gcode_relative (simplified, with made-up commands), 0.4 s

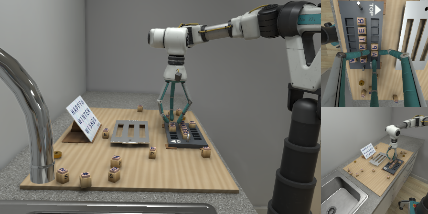R 431 -241 62, 1 1 -100, 60 -80 -1, 31, tips 0 -24 199, 19 11 198, -17 9 198. Base. Camera 935 611 360, -45 -86 -25, -89 46 5

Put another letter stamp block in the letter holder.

G91 G1 X28.2 Y30.4 Z5.4 A-0.1 B0.0 C3.4 S35.4
M100 (index) 1.6 0.9 1.0
M100 (middle) -2.0 1.2 0.8
